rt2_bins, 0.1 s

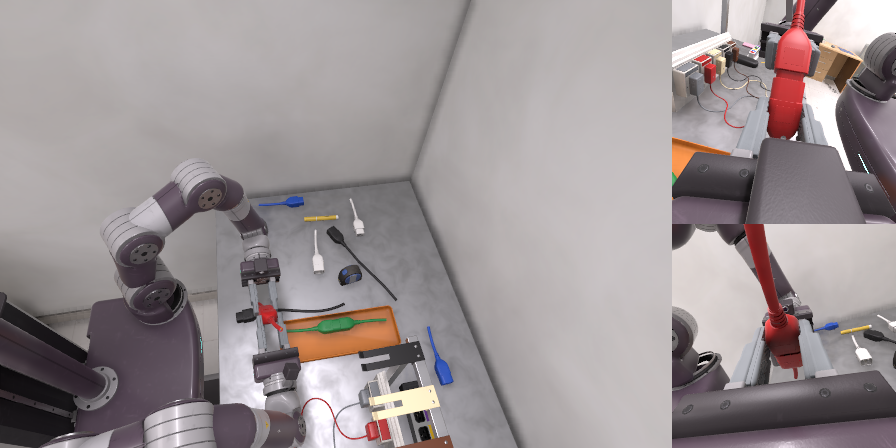R 328 57 1077, -5 100 8, 99 6 -14, 34. L 319 107 1031, 5 -100 -7, -99 -5 13, 34. Base. Camera 364 -268 1905, 16 56 -82, 98 -19 6

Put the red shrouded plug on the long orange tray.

0 128 129 126 128 128 128 255 128 128 128 128 128 128 254 128 128 128
